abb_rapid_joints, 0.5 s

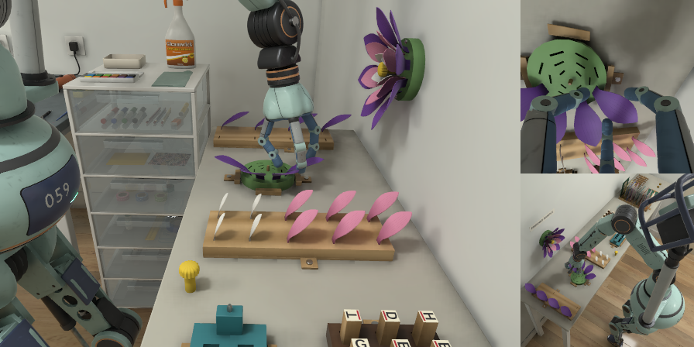R joints -22 36 110 -32 20 66, 469 164 56, 21 -7 -97, 95 -24 22, 58, tips 0 -37 146, 32 18 146, -32 18 146. Torso joints 290. Base. Camera 481 -534 365, -10 89 -44, 99 13 3
MoveAbsJ [-22.4,35.6,110.5,-32.2,20.4,65.9], vmax, fine, tool0;
g_MoveTo 57.7;
Set_thumb [0.0,-37.2,146.5];
Set_index [31.7,18.3,146.5];
Set_middle [-31.8,18.3,146.4];
Set_torso [290.0];
Set_base [0.0,0.0,0.0];

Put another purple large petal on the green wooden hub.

MoveAbsJ [-22.5,34.4,110.7,-30.8,21.3,64.4], vmax, fine, tool0;
g_MoveTo 59.3;
Set_thumb [0.0,-37.6,146.4];
Set_index [32.2,18.7,146.4];
Set_middle [-32.2,18.7,146.3];
